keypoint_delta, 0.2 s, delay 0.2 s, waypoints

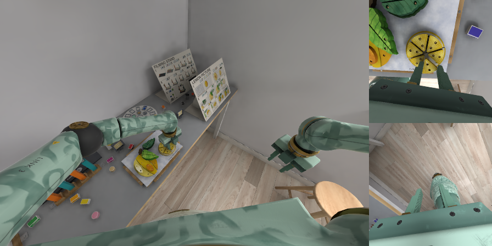R 364 473 188, 1 100 0, 47 -1 -89, 42. L -71 607 347, 0 100 0, 74 0 67, 34. Base. Head -8 50. Camera 666, 0 77 64, 100 0 0

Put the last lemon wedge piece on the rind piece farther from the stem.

R500500499500499502500501502 L500503502491501492510501509 B500500500 E499500
